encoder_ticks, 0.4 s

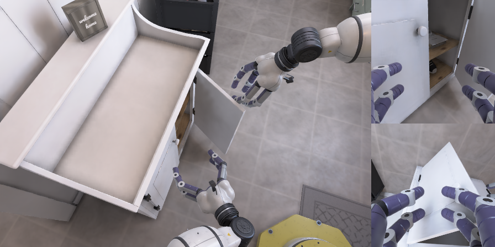R joints 98 20 -104 84 -86 51 92, 853 25 563, 23 39 -89, -87 49 -1, 39, tips 29 -33 234, 29 33 234, -29 32 234, -29 -33 234. L joints 73 51 -123 128 -23 -84 -154, 669 336 422, 92 4 -39, 4 -100 0, 148, tips 29 87 234, 29 -87 234, -29 -86 235, -29 87 235. Torso joints 313. Camera 418 487 1432, 41 -18 -89, -42 -91 -1
3166,2279,869,2998,1067,2632,3093,39,29,-33,234,29,33,234,-29,32,234,-29,-33,234,2879,2631,647,3508,1789,1091,299,148,29,87,234,29,-87,234,-29,-86,235,-29,87,235,313

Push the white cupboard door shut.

3172,2209,858,3011,996,2609,3263,40,29,-33,234,29,33,235,-29,33,235,-29,-32,235,2879,2629,649,3508,1792,1087,298,148,29,87,234,29,-87,234,-29,-87,235,-29,86,234,313
